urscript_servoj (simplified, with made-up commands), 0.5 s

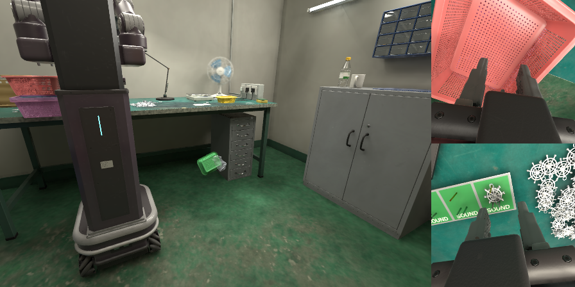R joints -10 48 40 62 0 29 13, 495 -108 824, 0 0 -100, -5 -100 0, 41. L joints 11 11 16 129 0 24 0, 328 242 1013, -1 0 -100, 19 -98 0, 43. Torso joints 767. Base. Camera -1107 -64 963, 84 -43 -32, -45 -89 2
right: servoj([-0.1830, 0.8353, 0.7062, 1.0856, 0.0005, 0.5126, 0.2292])
right: rq_move(144)
left: servoj([0.1939, 0.1928, 0.2795, 2.2601, 0.0032, 0.4182, -0.0062])
left: rq_move(138)
set_torso([0.767])
set_base([0.000, 0.000, 0.0000])

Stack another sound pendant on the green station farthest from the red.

right: servoj([0.0651, 0.5281, 0.9786, 1.4273, -0.0163, 0.0140, 0.1475])
left: servoj([0.1939, 0.1937, 0.2794, 2.2589, 0.0030, 0.4184, -0.0060])
set_base([0.000, 0.000, 0.0001])
